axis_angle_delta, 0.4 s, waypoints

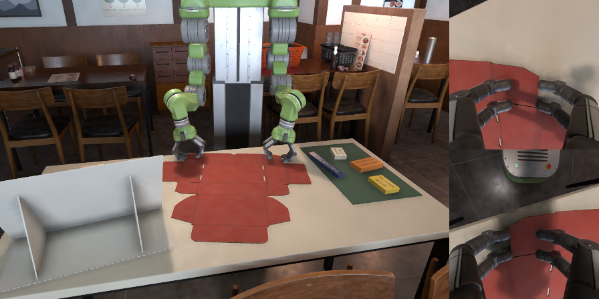R 440 -190 0, 1 19 -98, 1 98 19, 37, tips 18 -27 131, 18 25 130, -18 25 130, -18 -27 131. L 443 165 0, 0 -19 -98, 1 98 -19, 37, tips 18 27 131, 18 -26 131, -18 -26 131, -18 27 131. Base. Camera 1633 5 622, -90 -4 -44, -4 100 -1

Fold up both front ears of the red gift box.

right position: -0.1 0.5 1.2; rotation: 0.91 0.42 0.06 0.7; gripper: 3.7; thumb: 0.0 -0.1 0.1; index: 0.0 -0.1 0.0; middle: 0.0 -0.1 0.0; ring: 0.0 0.2 -0.1
left position: 0.0 -0.5 1.3; rotation: -0.91 0.41 -0.03 0.8; gripper: 3.6; thumb: 0.0 -0.1 0.0; index: 0.0 -0.1 0.0; middle: 0.0 -0.1 0.0; ring: 0.0 0.0 0.1
base: 0.0 0.1 0.0
